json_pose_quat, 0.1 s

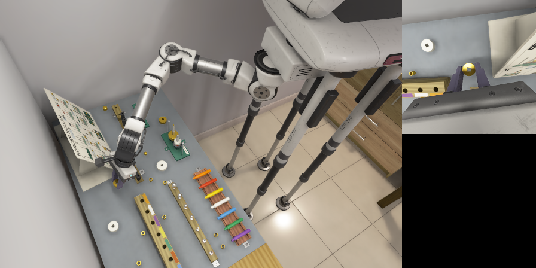R 834 137 73, 32 13 -94, 37 -93 0, 28. Base. Camera 761 652 1056, -25 -54 -81, -95 29 10
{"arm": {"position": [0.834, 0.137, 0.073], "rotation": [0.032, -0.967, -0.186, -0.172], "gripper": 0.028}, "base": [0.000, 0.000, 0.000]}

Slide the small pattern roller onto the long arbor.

{"arm": {"position": [0.794, 0.109, 0.091], "rotation": [0.041, -0.961, -0.214, -0.170], "gripper": 0.000}}
